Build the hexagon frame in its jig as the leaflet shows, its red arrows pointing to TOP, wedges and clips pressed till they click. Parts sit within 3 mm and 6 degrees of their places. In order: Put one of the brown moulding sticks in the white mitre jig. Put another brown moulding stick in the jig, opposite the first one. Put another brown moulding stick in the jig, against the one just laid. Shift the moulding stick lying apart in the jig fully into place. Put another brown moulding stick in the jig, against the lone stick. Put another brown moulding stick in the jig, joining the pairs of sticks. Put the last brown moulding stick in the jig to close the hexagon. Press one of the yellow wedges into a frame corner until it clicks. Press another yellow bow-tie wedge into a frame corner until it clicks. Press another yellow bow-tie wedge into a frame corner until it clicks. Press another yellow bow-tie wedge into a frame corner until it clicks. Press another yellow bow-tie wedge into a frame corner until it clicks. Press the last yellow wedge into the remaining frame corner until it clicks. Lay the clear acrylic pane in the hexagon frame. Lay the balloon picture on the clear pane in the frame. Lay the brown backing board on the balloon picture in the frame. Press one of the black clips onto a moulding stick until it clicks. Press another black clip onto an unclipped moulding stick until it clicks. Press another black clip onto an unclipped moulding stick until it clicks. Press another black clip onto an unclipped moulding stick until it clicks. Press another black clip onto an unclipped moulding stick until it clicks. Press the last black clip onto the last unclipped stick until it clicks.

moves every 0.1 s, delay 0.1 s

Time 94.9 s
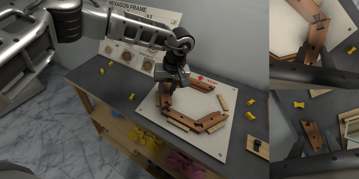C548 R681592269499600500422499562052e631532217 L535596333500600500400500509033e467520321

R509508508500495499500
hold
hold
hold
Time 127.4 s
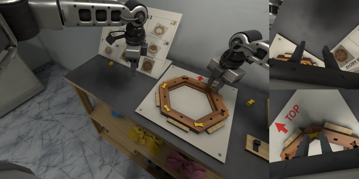C548 R588601344499600501542501409027e607543274 L505585356500600500518500598046e441520323

hold
hold
R500507500
R500502500499500501511
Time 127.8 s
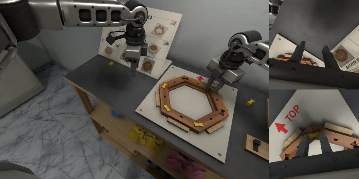C548 R589601344500600501542501409027e607543274 L505585356500600500518500598046e441520323

R500501500
R500500499
hold
R501499500
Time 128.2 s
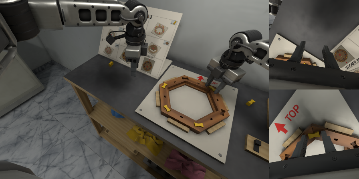C548 R588601343499600500542500409038e607543273 L505585355500600500518500598046e441520323

R501494500
R500488500
R499479500
R500473500500500500540
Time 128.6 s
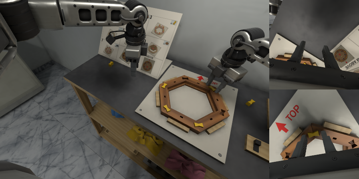C548 R588599343499600500541501409038e608542273 L505585355500600500518500598046e441520323

R500477500500500500540
R500485500499500500534
R500493500
hold
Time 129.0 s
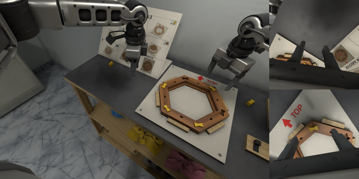C548 R588589343499600500541500409086e608538274 L505585355500600500518500598046e441520323

hold
R506500499501499500500
R514501498
R527503494500499500500
